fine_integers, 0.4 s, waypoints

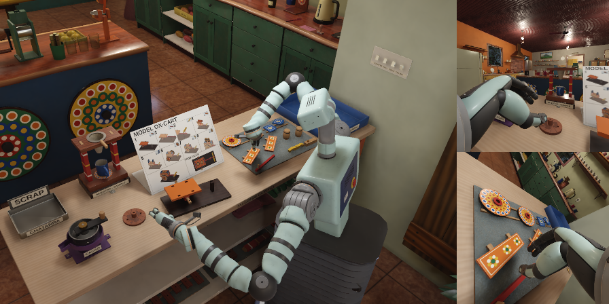R 463 -245 907, -8 -8 -99, 26 -96 5, 27, tips 13 19 105, 17 60 105, 3 59 105. L 533 423 979, 61 -60 -52, -79 -42 -44, 30, tips 13 -18 104, 18 -60 105, 3 -60 105. Base. Camera -177 1262 2088, 37 -71 -60, -87 -49 4
46290,-24473,90735,30462,4013,-1399,2730,1250,1935,10460,1740,5978,10544,338,5871,10533,53282,42284,97912,20814,-16134,14777,3005,1255,-1778,10430,1769,-6044,10506,350,-6042,10520,0,0,0

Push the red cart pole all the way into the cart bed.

45223,-25333,90387,30632,-592,-1021,2087,1286,2476,10345,1738,5461,10459,338,5785,10475,53279,42280,97917,20814,-16133,14775,3008,1300,-1810,10403,1768,-6058,10508,353,-5997,10496,-9,-6,4
